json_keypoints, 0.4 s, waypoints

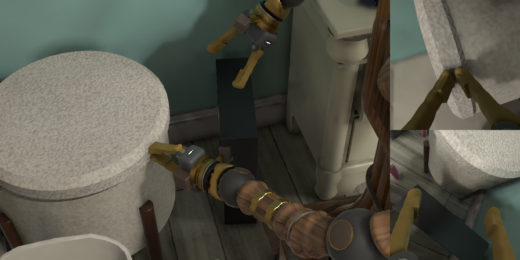R 328 -395 460, 66 8 -75, 30 -94 16, 100. L 508 -237 390, 66 -74 -17, -11 13 -99, 4. Camera 507 585 1281, -7 -70 -71, -98 16 -6
{"right": {"points": [248.6, -404.4, 549.7, 310.3, -338.5, 450.5, 345.7, -451.4, 470.0]}, "left": {"points": [429.4, -148.9, 410.5, 506.7, -235.7, 378.2, 509.4, -238.7, 401.5]}}

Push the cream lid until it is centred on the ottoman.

{"right": {"points": [249.2, -404.9, 549.4, 310.8, -339.0, 450.2, 346.3, -451.8, 469.6]}, "left": {"points": [429.2, -144.3, 414.8, 505.9, -230.8, 379.9, 509.2, -234.4, 406.4]}}
